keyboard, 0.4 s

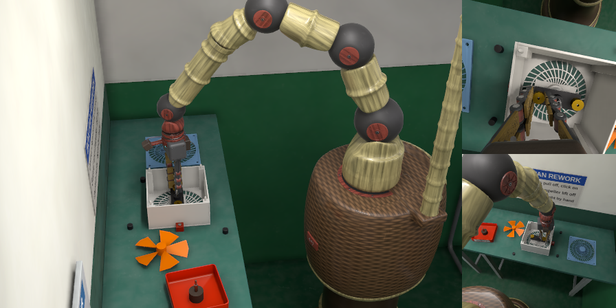R -166 1285 1620, 1 100 0, 35 -1 -94, 22. Base. Camera 1344, 0 59 81, 100 0 0

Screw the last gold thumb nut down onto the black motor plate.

> d1 e1 z15
